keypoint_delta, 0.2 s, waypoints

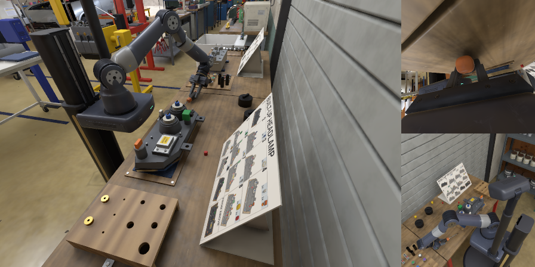R -60 531 1037, -38 70 -60, 85 1 -53, 32. Base. Camera 1417, -2 63 78, 100 3 0

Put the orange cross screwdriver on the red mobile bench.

R499503499530504485476504519 B500500500
